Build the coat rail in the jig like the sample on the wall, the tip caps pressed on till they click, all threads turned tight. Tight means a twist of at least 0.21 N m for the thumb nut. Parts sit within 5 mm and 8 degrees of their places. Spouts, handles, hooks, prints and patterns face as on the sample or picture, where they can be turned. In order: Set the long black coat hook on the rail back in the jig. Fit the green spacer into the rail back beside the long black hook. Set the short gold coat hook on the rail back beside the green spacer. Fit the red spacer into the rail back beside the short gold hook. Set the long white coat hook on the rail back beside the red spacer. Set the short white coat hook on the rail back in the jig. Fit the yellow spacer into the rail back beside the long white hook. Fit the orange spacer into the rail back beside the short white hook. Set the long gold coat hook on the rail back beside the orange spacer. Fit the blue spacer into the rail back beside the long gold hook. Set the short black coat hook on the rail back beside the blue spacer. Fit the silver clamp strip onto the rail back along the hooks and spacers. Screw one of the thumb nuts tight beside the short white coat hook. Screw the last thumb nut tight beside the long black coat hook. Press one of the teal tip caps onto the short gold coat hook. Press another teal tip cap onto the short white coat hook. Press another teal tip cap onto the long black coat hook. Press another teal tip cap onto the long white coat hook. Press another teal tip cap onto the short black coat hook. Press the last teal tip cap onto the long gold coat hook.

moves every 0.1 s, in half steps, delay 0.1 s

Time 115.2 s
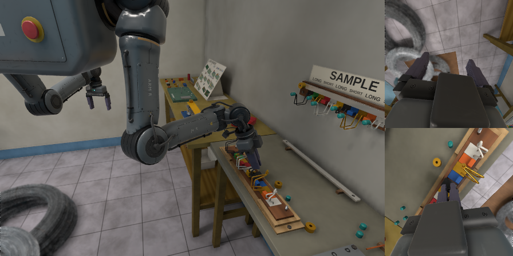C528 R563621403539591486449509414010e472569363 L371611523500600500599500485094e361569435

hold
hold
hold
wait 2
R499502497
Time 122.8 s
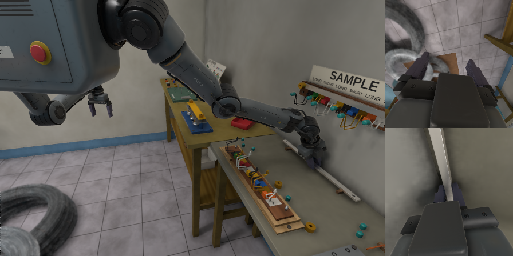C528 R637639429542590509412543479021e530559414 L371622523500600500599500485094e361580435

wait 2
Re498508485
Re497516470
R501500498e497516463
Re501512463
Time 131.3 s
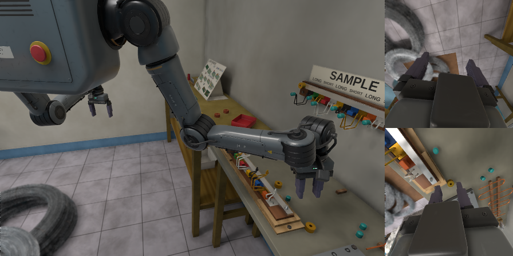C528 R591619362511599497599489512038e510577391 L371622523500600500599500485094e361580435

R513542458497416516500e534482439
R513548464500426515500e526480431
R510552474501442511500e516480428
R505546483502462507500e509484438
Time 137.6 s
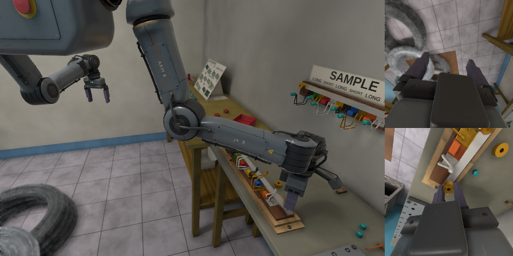C528 R580628366500600500554500584025e498557374 L371600523500600500599500485094e361557435

hold
hold
R500498500
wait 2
R500506500
R500512500
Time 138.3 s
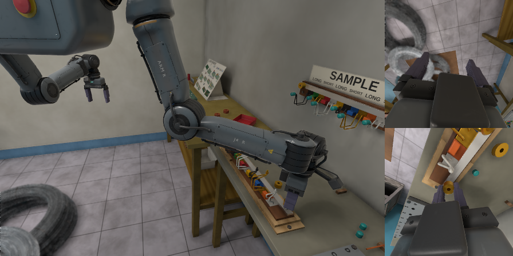C528 R580628366500600500554500584025e498557374 L371600523500600500599500485094e361558435

R500512500
R500512500500506500500
R500506500500532500500
R498502499500562500500
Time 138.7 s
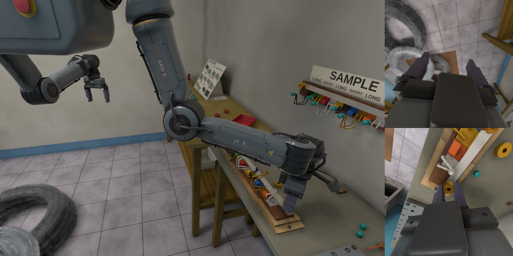C528 R580631366500600500558500581025e497557373 L371600523500600500599500485094e361558435

R498500499500588500500
R498500499500608500500
R496500501500614500500
R496500501500616500500
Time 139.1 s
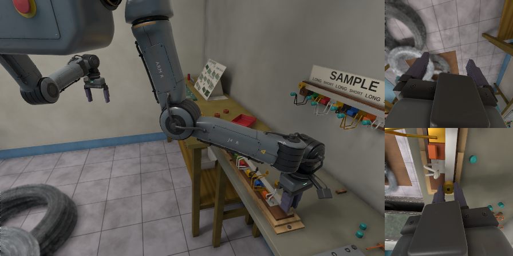C528 R579631365500600500597500524025e493559379 L371600523500600500599500485094e361558435

R497500501500616500500
R497500503501616498500
R497500503501616498500
R499500504500616500500
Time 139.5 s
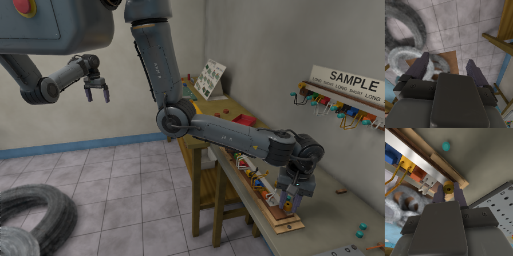C528 R578631365500600500581500441025e491560384 L371600523500600500599500485094e361558435

R499500504500616500500
R500500506501616498500
R501500504501616498500
R503500505500616500500
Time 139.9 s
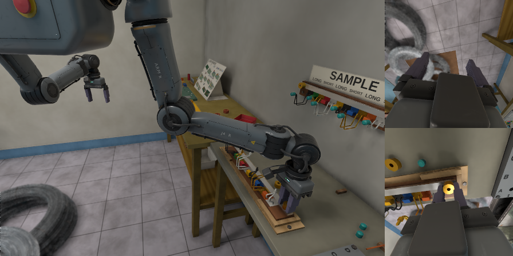C528 R578631366500600500506500400025e492560388 L371600523500600500599500485094e361558435

R503500505500616500500
R503500505500616500500
R503500503500616500500e535490528
R505500504500616500500
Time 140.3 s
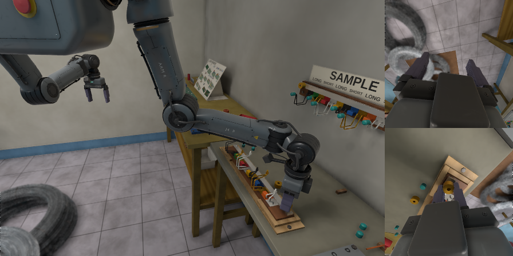C528 R578631367500600500427500432025e497559393 L371600523500600500599500485094e361558435

R506500502500616500500
R506500502501616498500
R504500499500616500500
R504500499500616500500
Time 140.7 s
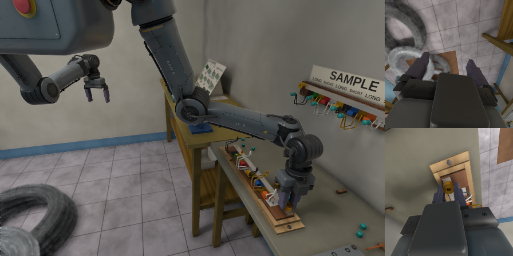C528 R579631367500600500401500513025e507555400 L371600523500600500599500485094e361558435

R504500499500616500500
R503500497500616500500
R503500497500616500500
R501500496500616500500
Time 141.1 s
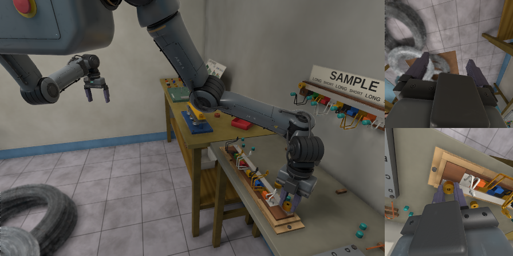C528 R580631367500600500447500585025e518547408 L371600523500600500599500485094e361558435

R501500498500614500500
R499500497500612500500
R499500497500598500500e527474515
R498500499500578500500
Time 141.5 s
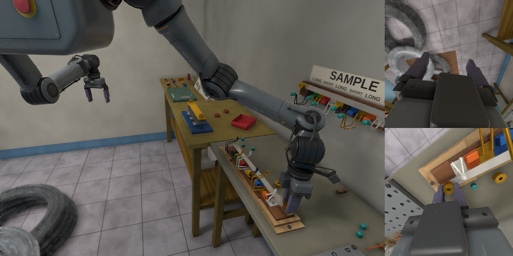C528 R580631366500600500529500596025e526540413 L371600523500600500599500485094e361558435

R498500499500544500500
R499500502500514500500
hold
hold
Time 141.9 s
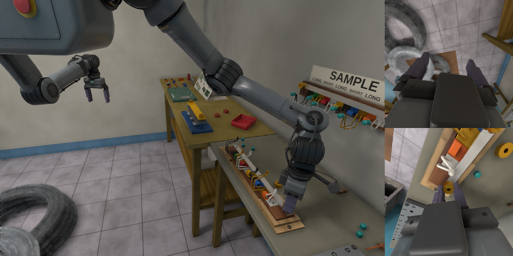C528 R580631366500600500554500584025e528539414 L371600523500600500599500485094e361558435

hold
hold
hold
R499502502500500500512
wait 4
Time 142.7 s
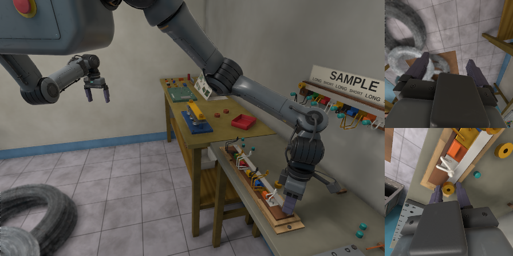C528 R579632366500600500554500584037e528539414 L371600523500600500599500485094e361558435

hold
R500498500500482500500
R498498499500452500500
R498500499500422500500
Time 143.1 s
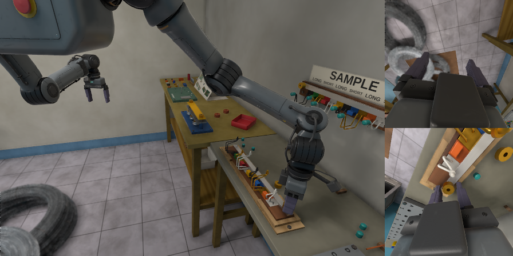C528 R580631366500600500539500592037e526540413 L371600523500600500599500485094e361558435

R497500501500400500500
R497500501500390500500
R497500501500386500500e456538472
R497500501500386500500
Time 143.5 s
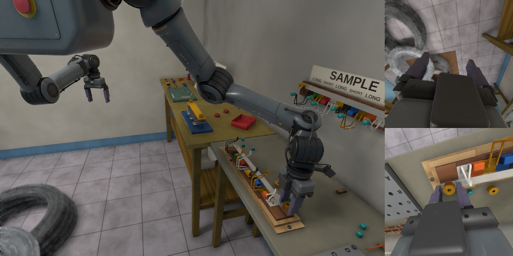C528 R579631366500600500460500592037e518548409 L371600523500600500599500485094e361558435

R498500499500386500500
R500500500502386501500
R500500500502386501500
R500502500500386500500
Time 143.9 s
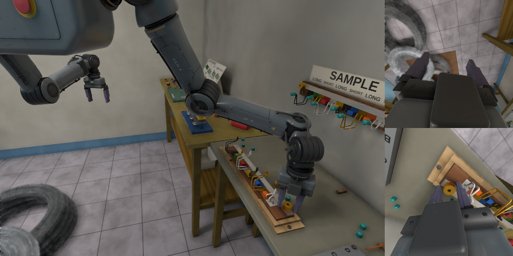C528 R579631366499600500404500528037e509554401 L371600523500600500599500485094e361558435

R500502500501386498500
R500500500502386501500
R500498500500386500500
R500498500501388498500
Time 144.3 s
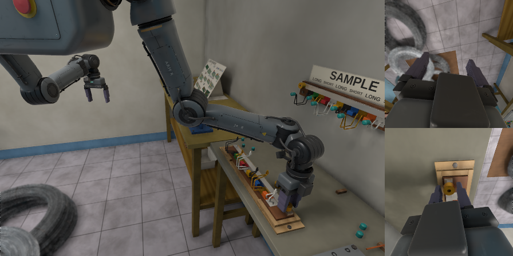C528 R579631366499600499418499443037e499558393 L371600523500600500599500485094e361558435

R500500500503388499500
R500500500502386501500
R503500499500386500500
R500500500500386500500
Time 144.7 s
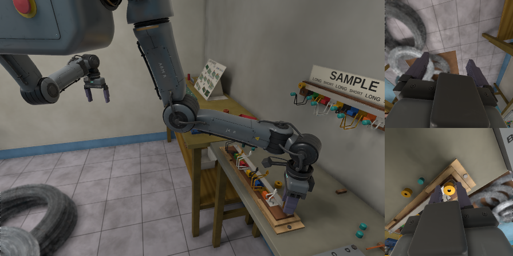C528 R579631366499600500491499400037e494560389 L371600523500600500599500485094e361558435

R500500500503386499500
R500500500503386499500
R500500500500386500500
R500500500500388500500
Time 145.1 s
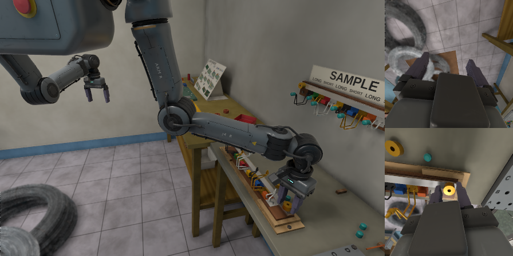C528 R579631366500600500571500430037e492560385 L371600523500600500599500485094e361558435

R502500501500388500500
R502500501500386500500
R500500500502386501500
R500500500502386501500
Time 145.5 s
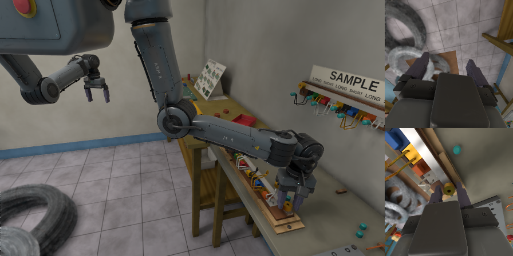C528 R579631366500600499600500509037e493560380 L371600523500600500599500485094e361558435

R502500501502386501500
R500500500502396501500
R500498500500412500500
R500500500500440500463
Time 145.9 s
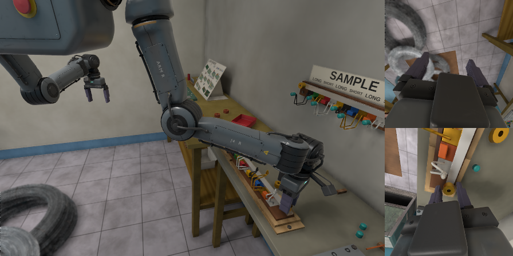C528 R579631366500600499564501577037e496558373 L371600523500600500599500485094e361558435

R500500500502474501500
R499500502
R499502502500500500500
hold
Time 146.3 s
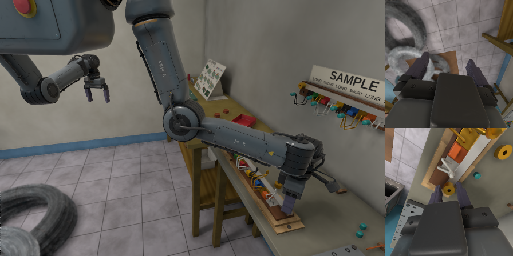C528 R579631366500600500554500584029e497557372 L371600523500600500599500485094e361558435

hold
hold
hold
R500500500500518500500
R500500500500548500500
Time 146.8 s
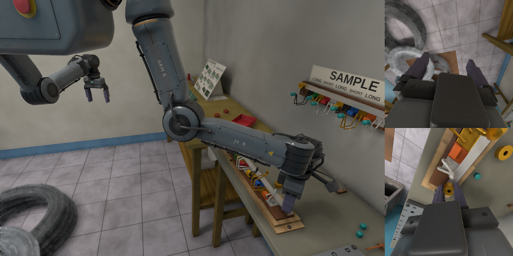C528 R579631366500600500558501581025e497557372 L371600523500600500599500485094e361558435

R500500500500578500500
R500500500500600500500
R500500500500612500500
R500500500500614500500
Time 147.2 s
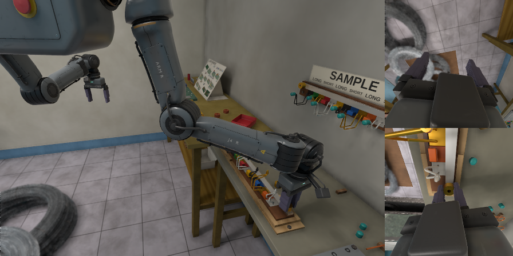C528 R579632366499600500597501524025e494559378 L371600523500600500599500485094e361558435

R500500500500616500500
R500500500500616500500
R500500500500616500500
R500500500500616500500
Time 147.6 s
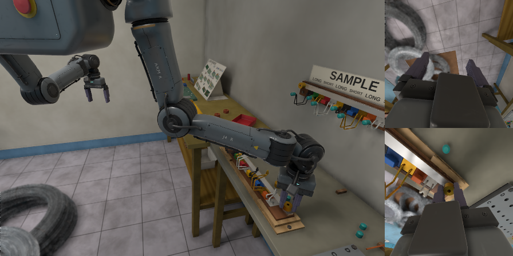C528 R579632366500600500580500441025e492560384 L371600523500600500599500485094e361558435

R500500500498616499500
R500500500500616500500
R500500500500616500500
R500500500500614500500e516496522
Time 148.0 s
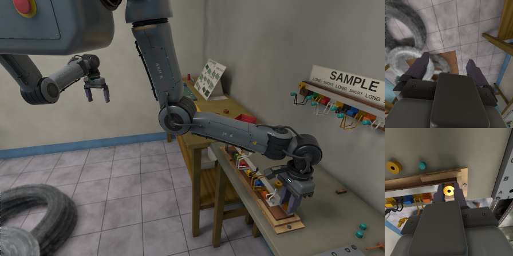C528 R579632366500600500505500400025e493560388 L371600523500600500599500485094e361558435

R499500502500614500500
R499500502500616500500
R499500502500616500500 L500500500
R499500502500616500500
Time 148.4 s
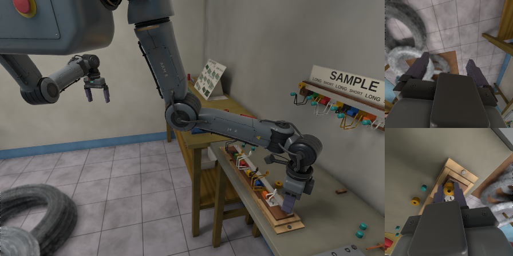C528 R579632366500600500427500432025e498559393 L371600523500600500599500485094e361558435

R499500502500616500500
R499500502500616500500
R501500503500616500500
R502500501500616500500
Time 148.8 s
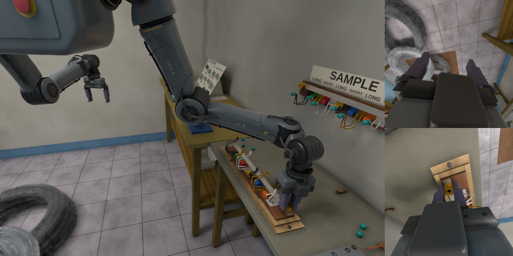C528 R579632366500600500401500513025e506556399 L371600523500600500599500485094e361558435

R502500501500616500500
R502500501500616500500
R500500500500616500500
R500500500500616500500
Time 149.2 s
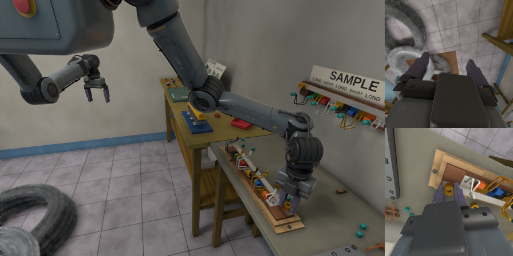C528 R579632366500600500447500585025e516549408 L371600523500600500599500485094e361558435

R500500500500616500500
R500500500500614500500
R500500500500606500500
R500500500500590500500
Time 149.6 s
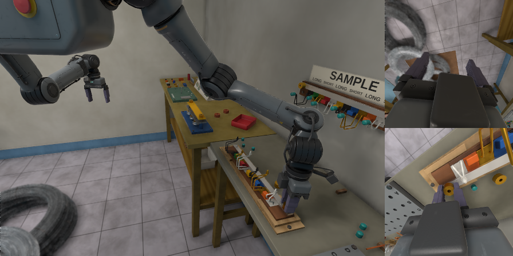C528 R579632366500600500529500596025e525541414 L371600523500600500599500485094e361558435

R500500500500560500500
R500500500500526500500
hold
hold
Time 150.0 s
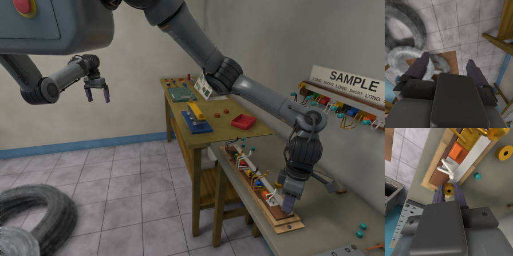C528 R579632366500600500554500584025e528538415 L371600523500600500599500485094e361558435

R500500500500500500512
hold
hold
hold
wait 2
